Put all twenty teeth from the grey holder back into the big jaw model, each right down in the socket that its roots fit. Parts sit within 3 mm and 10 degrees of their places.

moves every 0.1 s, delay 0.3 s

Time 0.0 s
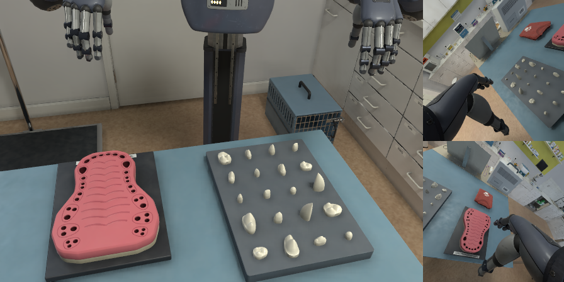C540 R447588434500600500497500400096t515488623i521606624m504606625r487607622l472604602e396585501 L579591432500600500503500600096t515512623i521394624m504394625r487393622l472396602e634585499

hold
B505500502
B516500508
B530500515
B543501520
B551501524
R502502495 L502503496 B553501525
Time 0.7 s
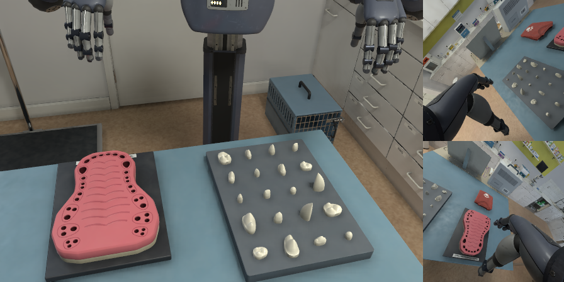C540 R448587430500600499498499400096t515488623i521606624m504606625r487607622l472604602e397585497 L581590430500600499502501600096t515512623i521394624m504394625r487393622l472396602e635585497

B550501523
B542501520
R499498505 L499497504 B530501514
B515500507
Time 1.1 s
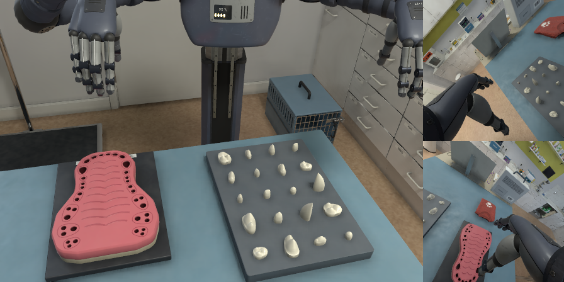C540 R459588401500600500506500400096t515488623i521606624m504606625r487607622l472604602e402585468 L591592411500600500495500600096t515512623i521394624m504394625r487393622l472396602e640586484

R498498504
hold
hold
hold
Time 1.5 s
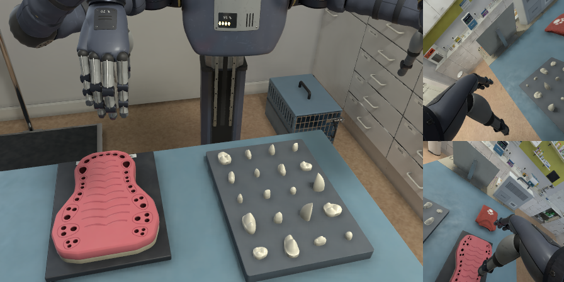C540 R466588388500600501509501400096t515488623i521606624m504606625r487607622l472604602e407585449 L597592403500600501491499600096t515512623i521394624m504394625r487393622l472396602e643585477

hold
hold
Ri499500500m500490500r500497501
Ri497500500m500466493r500476499l501488505
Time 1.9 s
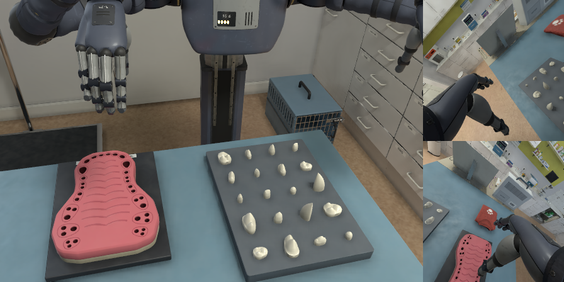C540 R465588389500600500509500400096t515488623i521606624m504606625r487607622l472604602e407585449 L597591404500600500491500600096t515512623i521394624m504394625r487393622l472396602e643585477

Ri495500500m501446471r501442481l505457504
Ri495500500m502453457r502441455l507438480
Rm501475463r503465451l505452456
Rl502481460
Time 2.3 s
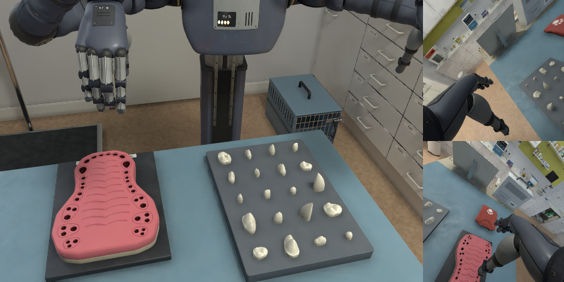C540 R465588390500600500509500400084t515488623i518605624m505568615r487575619l474586609e407585449 L596591404500600500491500600096t515512623i521394624m504394625r487393622l472396602e643585477

Rm501498493l501499477
Rm501500495l501500495
Rm500500496r500501496l500501496
Rr500500498l500500498
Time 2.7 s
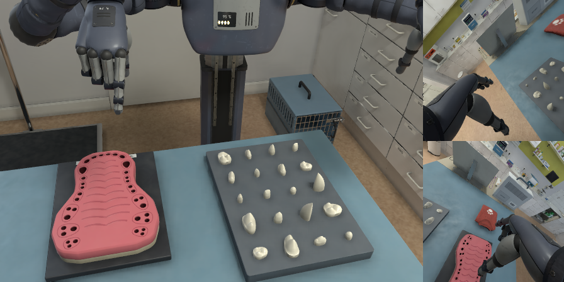C540 R465588389500600500509500400072t515488623i515605624m506543578r490540570l478538564e407585449 L597591404500600500491500600096t515512623i521394624m504394625r487393622l472396602e643585477

Rr500500498
Rr500500499l500500499
hold
hold
R502500500500500499500r500500499
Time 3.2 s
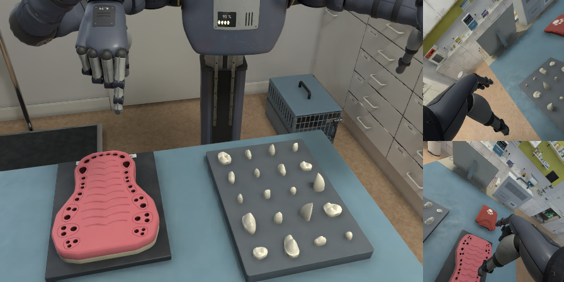C540 R465588389500600500509500400072t515488623i515605624m506543574r490540567l478539560e407585449 L597591404500600500491500600096t515512623i521394624m504394625r487393622l472396602e643585477

R507502500501499497500
R512504501502498495500
R518506501504498492500e502500498
R524507502505497489500e502501498
R529507503506497487500e505504496
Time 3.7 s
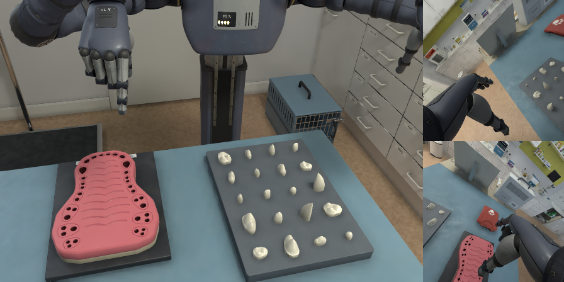C540 R467588389503600501510501401072t515488623i515605624m506543574r490540566l478539559e407586449 L596591404500600500491500600096t515512623i521394624m504394625r487393622l472396602e643585477

R533508505508497484500e505504496
R538507507510497481500e505505496
R541506509512498479500e507509495
R545503511514498477500e507508495
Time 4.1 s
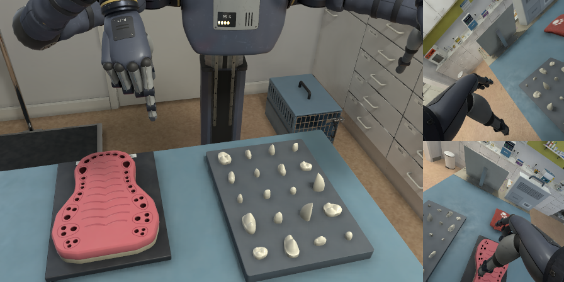C540 R481592391523596512516509402072t515488623i515605624m506543574r490540566l478539559e409587447 L597591404500600500491500600096t515512623i521394624m504394625r487393622l472396602e643585477

R547500513517499475500e509508494
R548495514521500473500e509508494
R548490514525502471500e510509494
R546486513528504471500e511512494
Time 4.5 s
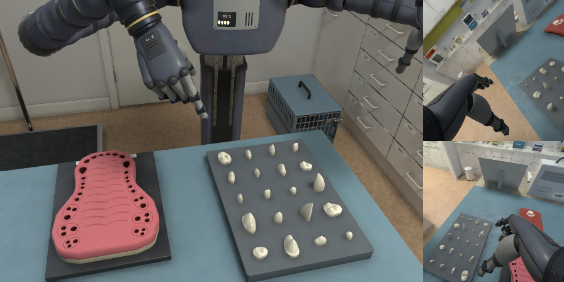C540 R499593397549582530523521405072t515488623i515605624m506543574r490540566l478539559e412589445 L597591404500600500491500600096t515512623i521394624m504394625r487393622l472396602e643585477

R544481509532505470500e512513494
R541476504537506469500e514512493
R537473497541508469500e515512493
R533473489545509470500e514511494
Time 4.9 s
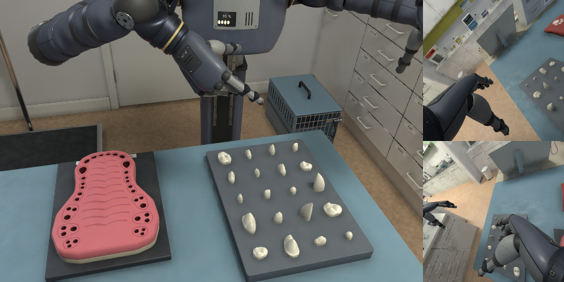C540 R521586404577537552534545418072t515488623i515605624m506543574r490540566l478539559e417593442 L596591404500600500491500600096t515512623i521394624m504394625r487393622l472396602e643585477

R528476479550510471500e516512494
R524482469555511472500e518514494
R522492460559512474500e519512494
R520506454561512476500e521510493
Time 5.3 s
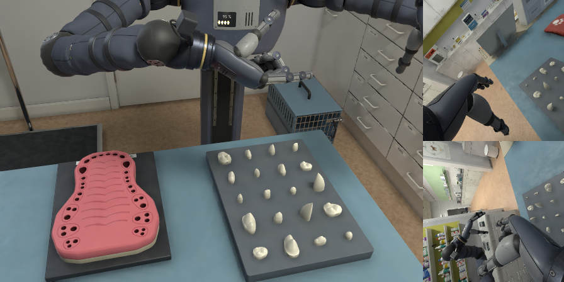C540 R539570399583457537556572459072t515488623i515605624m506543574r490540566l478539559e425600439 L597591404500600500491500600096t515512623i521394624m504394625r487393622l472396602e643585477

R518521452562512478500e521510494
R517537452562513480500e522508494
R517550457562514482500
R517560466560515486500
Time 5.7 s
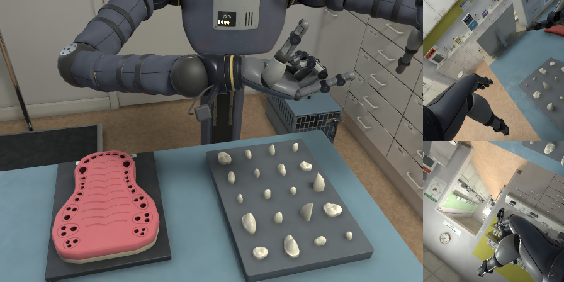C540 R548570377561429465578561512072t515488623i515605624m506543574r490540566l478539559e435604436 L597591404500600500491500600096t515512623i521394624m504394625r487393622l472396602e643586477

R516565476555515490500
R515562485548513494500e524495493
R514556493541512497500
R513547499534510500500
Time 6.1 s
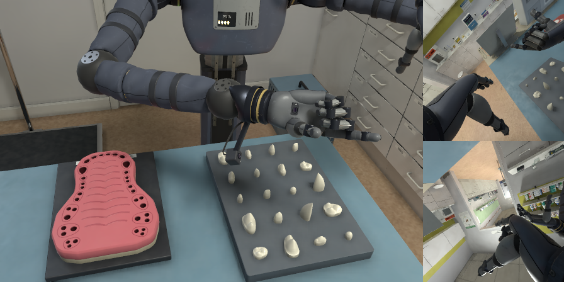C540 R555597359535479409593520531072t515488623i515605624m506543574r490540566l478539559e445605433 L597591404500600500491500600096t515512623i521394624m504394625r487393622l472396602e643585477

R512538503529507503500e522485493
R512530505524505504500
R512523506521504504500
R511517507519502504500
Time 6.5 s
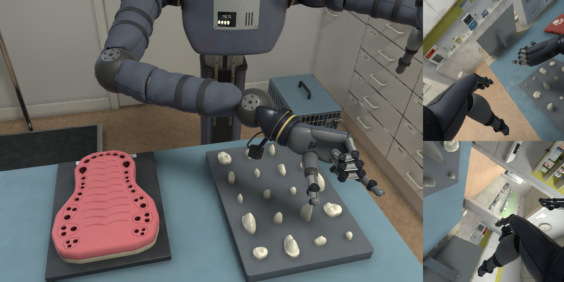C540 R559619358522525406597505524072t515488623i515605624m506543574r490540566l478539559e453603431 L597591404500600500491500600096t515512623i521394624m504394625r487393622l472396602e643585477

R510513508517501504500
R510509509515501503500
R510506509514501502500e516486499
R509504509513500502500e515484499
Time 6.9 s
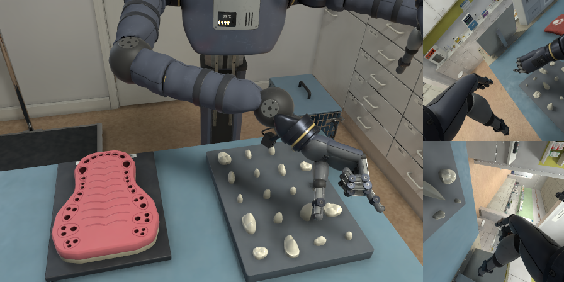C540 R565630361514557419598505521072t515488623i515605624m506543574r490540566l478539559e464594429 L597591404500600500491500600096t515512623i521394624m504394625r487393622l472396602e643585477

R509502510512500502500e514485500
R509500510511500501500e514488500
R508498509510500501500e513489501
R508498509509499501500e513489501
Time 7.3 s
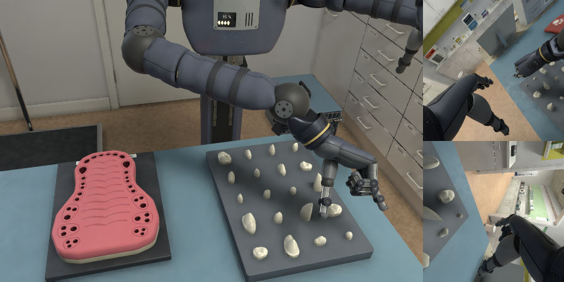C540 R569633366511572432598505521072t515488623i515605624m506543574r490540566l478539559e471588429 L597591404500600500491500600096t515512623i521394624m504394625r487393622l472396602e643586476

R508497508508499500500e511489501
R507497508507500500500e509493501
R506495506506500500500e508493501 Le500498500
R505496506505499500500e507493501 Le501499501
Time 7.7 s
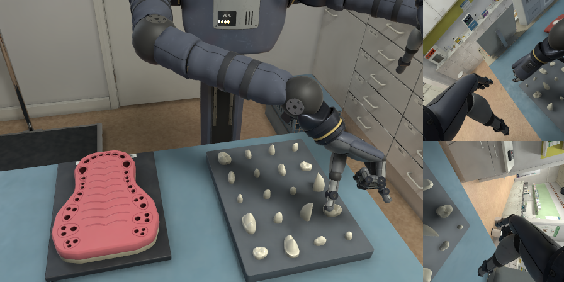C540 R572633371511581442597503523072t515488623i515605624m506543574r490540566l478539559e476583430 L597591404500600500491500600096t515512623i521394624m504394625r487393622l472396602e643586477

R504496505504500499500e505494501
R504496504503500499500e504495501
R503497503503500500500
R502498502502500500500
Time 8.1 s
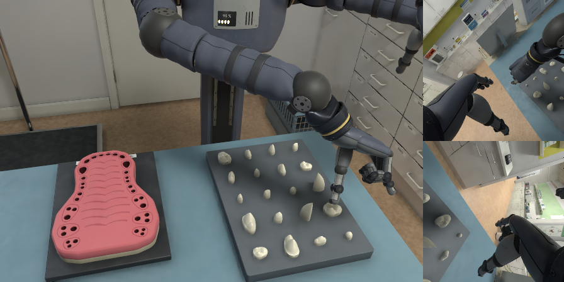C540 R575631373511585449597501523072t515488623i515605624m506543574r490540566l478539559e479580430 L597591404500600500491500600096t515512623i521394624m504394625r487393622l472396602e643586477

hold
hold
hold
hold
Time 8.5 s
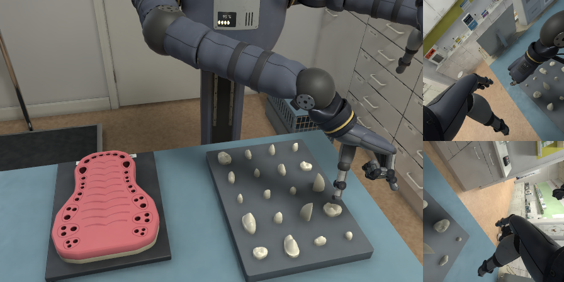C540 R576630374512587451597500523072t515488623i515605624m506543574r490540566l478539559e480580430 L597591404500600500491500600096t515512623i521394624m504394625r487393622l472396602e643585477

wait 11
Rt500505502i500489502
R499502501t500512502i500483502
R499516501t500511501i500485501
R499530500t500511500i500489500e500531500 Le500500501
R500532500500499500500t500509500i500489500
R499526500t500511500i500489500
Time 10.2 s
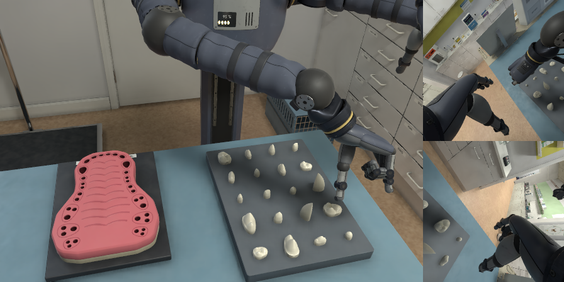C540 R576631374512587451597500523056t515496625i515591626m506543574r490540566l478539559e480580430 L597591404500600500491500600096t515512623i521394624m504394625r487393622l472396602e643585477

R500517500t500511500i500489500
R500511501t500509500i500488500
R500504501t500509500i500494500
Rt500509500i500494500
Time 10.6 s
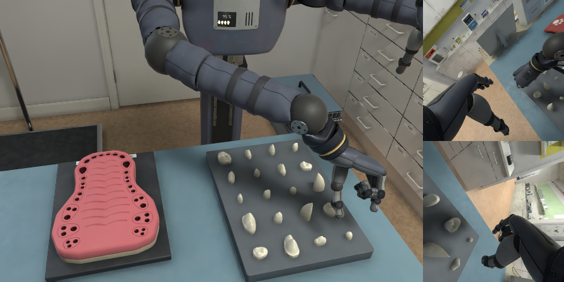C540 R575645374512587452597500524034t515511625i515576626m506543574r490540566l478539559e481592431 L597591404500600500491500600096t515512623i521394624m504394625r487393622l472396602e643585477

Rt500510500i500496500
Rt500502499i500494499
Rt501512497i502485496m500500498r500501498l501500499
R500500500t500505500i500499500m500501500r500501500l501500500
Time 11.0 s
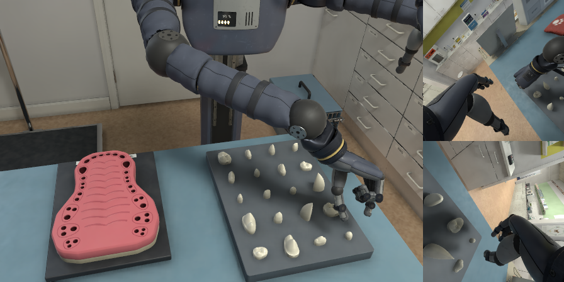C540 R576646375512587451597500524020t515521625i515569626m506543574r490540566l478539559e481593431 L597591404500600500491500600096t515512623i521394624m504394625r487393622l472396602e643585477

R500504500t500506499i500497499m500500499r500500499
R500510500t499496501i499507501m500500501r500500501
R500518500500501500500t499499501i499504501m500500501
R500525500
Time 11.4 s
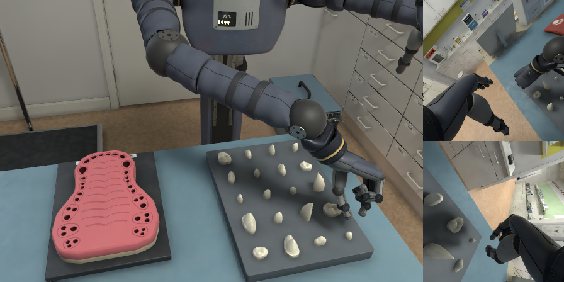C540 R576647375512587451597500524008t516530624i516561625m506544573r490541565l479539559e481593431 L597591404500600500491500600096t515512623i521394624m504394625r487393622l472396602e643585477

R500526501
R500522500
R500516500
R500511500
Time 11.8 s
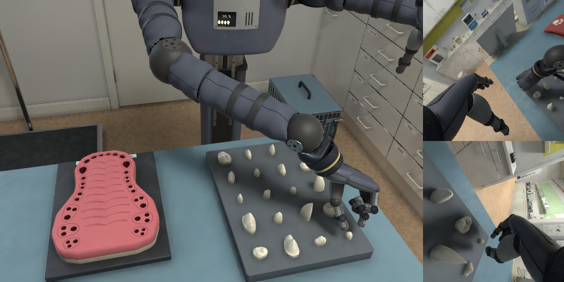C540 R575655374511587452597500523011t515528625i515565625m506544574r490541566l479539559e482597432 L597591404500600500491500600096t515512623i521394624m504394625r487393622l472396602e643585477

R500506501
R500504501
hold
R499502500
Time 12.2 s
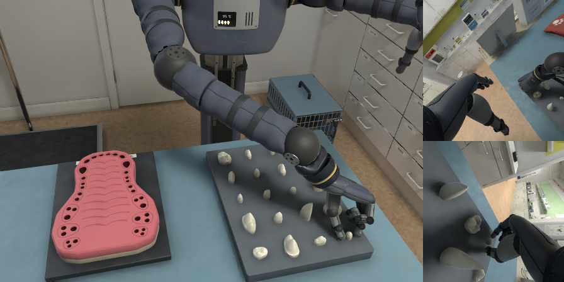C540 R576662375511587451597500523011t515529625i515565626m506544574r490541566l479539559e484603434 L597591404500600500491500600096t515512623i521394624m504394625r487393622l472396602e643585477

Rt501499500
hold
Rt501503500i500498500
R500501500t501506500i501495500
R500500499i501494500
Rt501506500i501494500
Rt500505500i501494500
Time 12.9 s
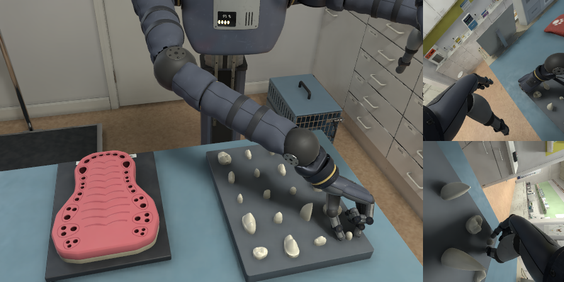C540 R576662375512586451597500523010t514529625i515565626m506544574r490541566l479539559e484603434 L597591404500600500491500600096t515512623i521394624m504394625r487393622l472396602e643585477

Rt500502499i500497499
Rt501506497i501493497m500500498r500500498l500500499
Rt501507497m500500497r500500497l500500497
Rt501506499i501495499m500500497
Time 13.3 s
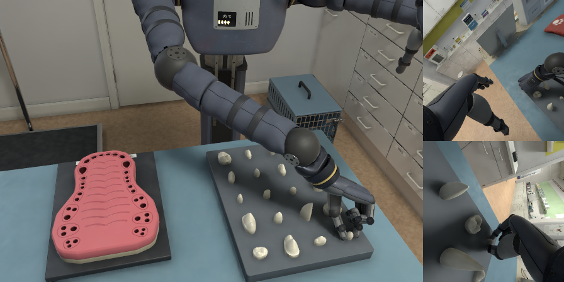C540 R576662374512587451597500523003t515534625i516560626m506544574r490541566l479539559e484603434 L597591404500600500491500600096t515512623i521394624m504394625r487393622l472396602e643585477

Rt500505499m500500497r500500497l500500498
R500498500m500500497l500501498
R500495500t500506498m500500497r500501498
R500490500e497489497
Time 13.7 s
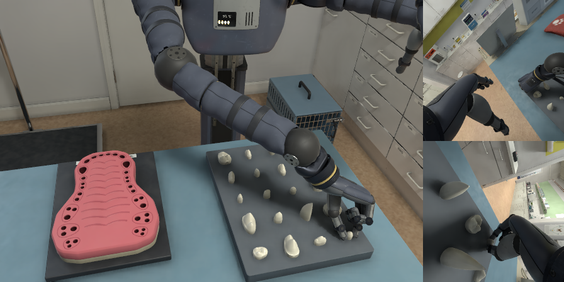C540 R576662374512587451597500523002t515534625i516559626m506544571r490540563l479539557e484603434 L597591404500600500491500600096t515512623i521394624m504394625r487393622l472396602e643585477

R499485500e496487496
R499480500
R494477502500502500500
R486475505500505500500e476486492
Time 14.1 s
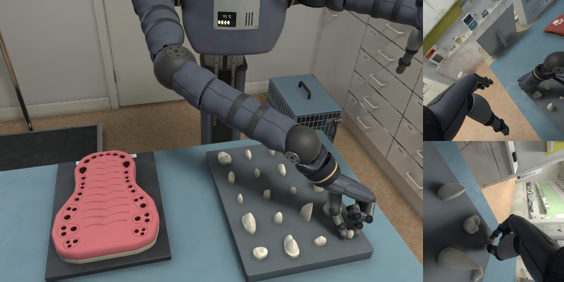C540 R576660374511587451597500523002t515535624i516559626m506544568r490541561l479540555e483601433 L597591404500600500491500600096t515512623i521394624m504394625r487393622l472396602e643585477

R473476509500510500500
R459479513501515500500
R450485517501519500500
R446492519501521500500t502506499i501494498
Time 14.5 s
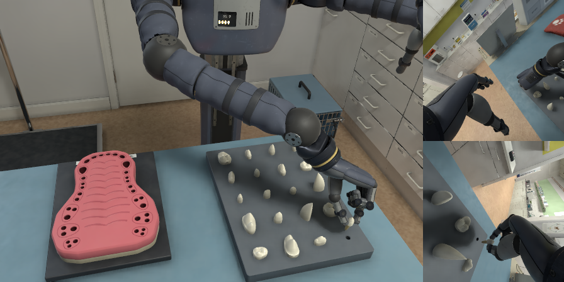C540 R571649376509587451598500518002t515535624i516559626m506544568r490541561l479540555e472592429 L597591404500600500491500600096t515512623i521394624m504394625r487393622l472396602e643585477

R444496520501522500500i501493498m500500499r499500499l500500499
R444499519500523500500t502507498r499500498
R444500518500523500500t501509498i501493498m500500498r500501498l500501498
R443501518501522501500m500500498r500501498
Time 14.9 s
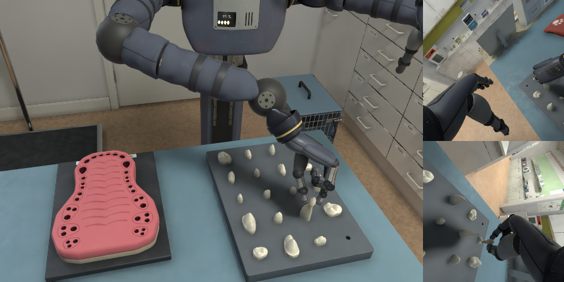C540 R551643382496587450600500493002t515535624i516559626m506544568r491541561l479540555e455583429 L596591404500600500491500600096t515512623i521394624m504394625r487393622l472396602e643585477

R443501518501522501500m500500498
R443501518501523501500t501508497
R443501518501523501500e468499516
R443501518501522501500
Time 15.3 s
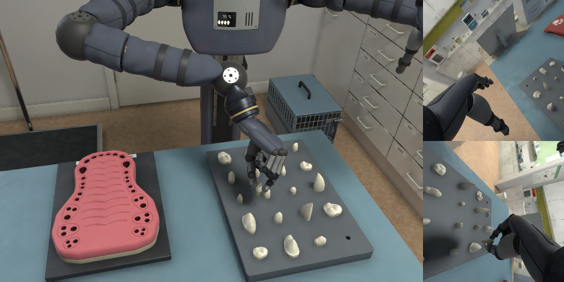C540 R526643390481587454592499460002t516535625i516559626m506544566r490542559l478541553e435585433 L597591404500600500491500600096t515512623i521394624m504394625r487393622l472396602e643585477

R443501518500522501500
R443502518501523501500
R443502517501523501500e471501523
R443502517501522502500e473498524
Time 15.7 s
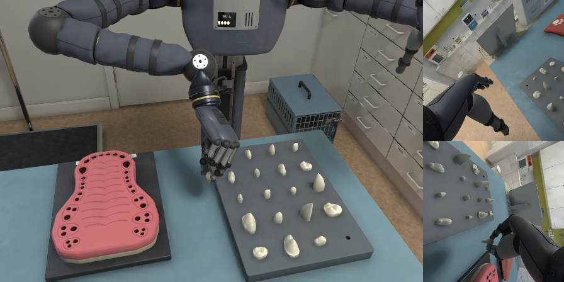C540 R497642399466587464571499429002t516535624i516559626m506544565r490542558l478541553e415586443 L597591404500600500491500600096t515512623i521394624m504394625r487393622l472396602e643586477

R447503516501520502500e476498524
R454503514501518501500
R463503511501515501500
R471505508501511501500
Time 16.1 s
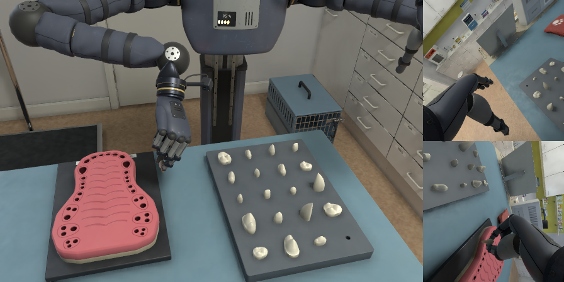C540 R472643406456587477544499410002t516535624i516559626m506544565r490542558l478541553e402586454 L596591404500600500491500600096t515512623i521394624m504394625r487393622l472396602e643585477

R482506505501507501500t500506499
R493508503t500504499i500495498m500500501
R499507501500501501500r500500501l501499501
Rt501506499m500500502r500500502
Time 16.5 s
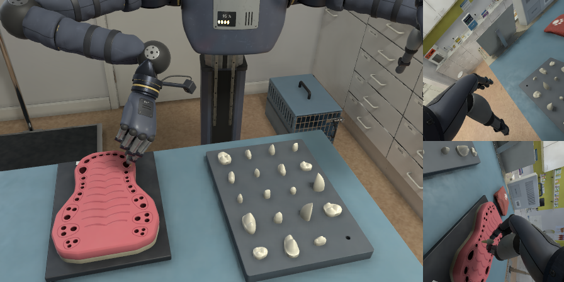C540 R456645411452587487525500403002t516535624i516559626m506544565r490542558l478541553e396587461 L596591404500600500491500600096t515512623i521394624m504394625r487393622l472396602e643585477

R500501500l500500502
hold
hold
hold
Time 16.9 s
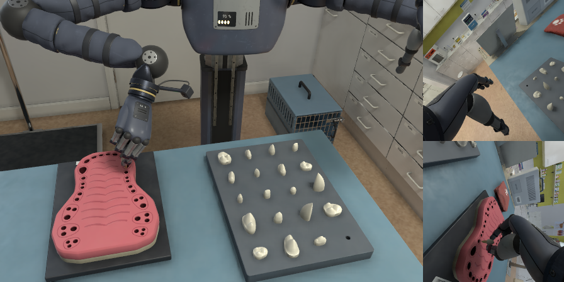C540 R455647411451586488523500403003t515534625i516559625m506544567r490542559l479540554e396588461 L597591404500600500491500600096t515512623i521394624m504394625r487393622l472396602e643585477

R500502500500500499500
R500504500
R499507500
R500509500
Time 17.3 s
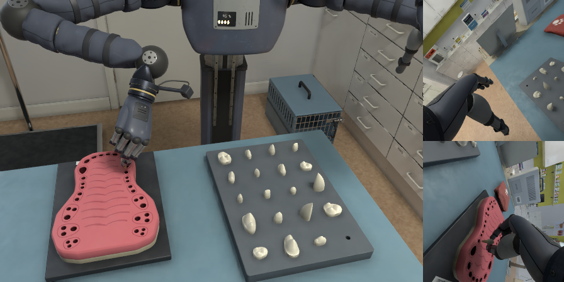C540 R455647411451587488523500403002t515534625i516559625m506544567r490542560l478541555e396588461 L597591404500600500491500600096t515512623i521394624m504394625r487393622l472396602e643585477

R500510500
R500511500
R500510500
R500507500
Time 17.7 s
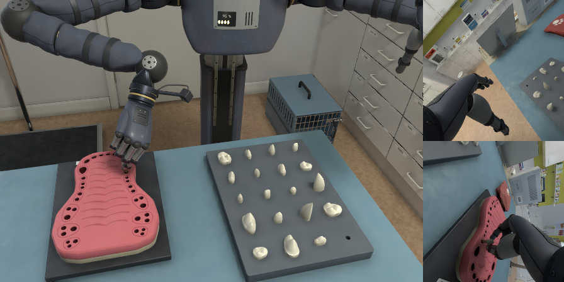C540 R455651411452587488523500403002t515534625i516559625m506544567r490542560l478541555e396589461 L596591404500600500491500600096t515512623i521394624m504394625r487393622l472396602e643585477

R500505501
R500503500
R500502500
hold
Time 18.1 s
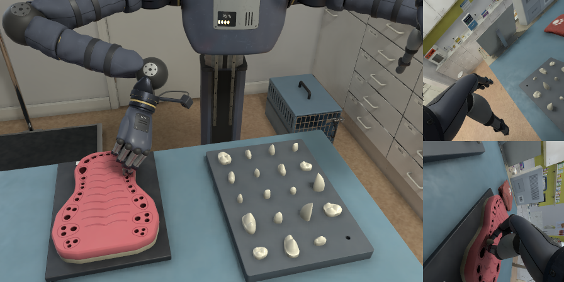C540 R455654411452587488523500403002t515535625i516559625m506544567r490542560l478541555e397591461 L597591404500600500491500600096t515512623i521394624m504394625r487393622l472396602e643585477

Rt502506498r500499500
Rt502507498i501494499l501500499
Rt502505498i501495499r500500499
Rt500502500i500499500r500501500l501500500
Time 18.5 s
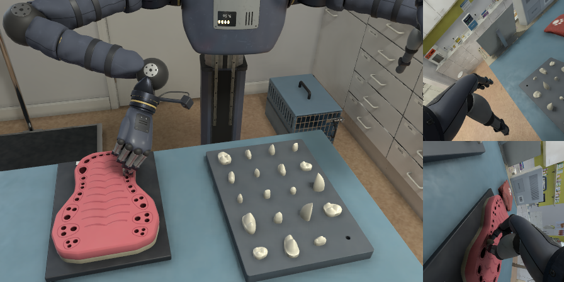C540 R455654411452587488523500403002t514534625i516559625m506544567r490542560l478541555e397591460 L597591404500600500491500600096t515512623i521394624m504394625r487393622l472396602e643585477

R499501500t500499500i500501500l500500501
R499500500t500498500i500503500
R499498500t500497500i499504500
R500492500t500496500i499505500
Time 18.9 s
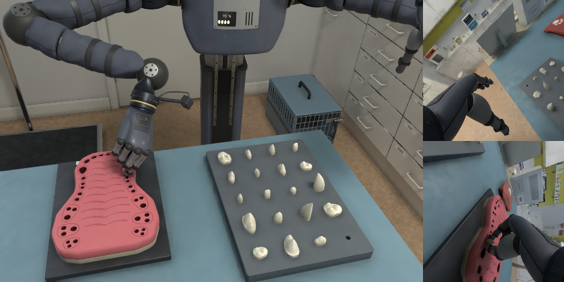C540 R455654411452587488523500403004t514533625i516559626m506544567r490542560l479541555e397591460 L597591404500600500491500600096t515512623i521394624m504394625r487393622l472396602e643585477

R502485500500500499500t500489500i499512500m500500502r500500502l500500502e499492500
R509481499500500498500t501488500i500512500e504489494
R520480496500501498500m500501503
R537483492501501496500m500500502r500500502l500500501
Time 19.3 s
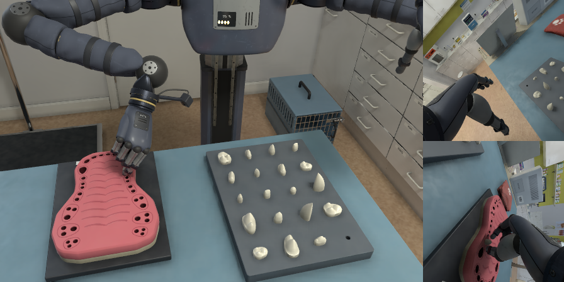C540 R455652411452587488523500403010t514529625i515564626m506544567r490542560l478541555e396590461 L596591404500600500491500600096t515512623i521394624m504394625r487393622l472396602e643585477

R550488489502501494500t500499500m500499504l500500501
R557492488502501493500m500499504
R560495488502501492500r500499501l500499501e544501465
R560498488501501492500
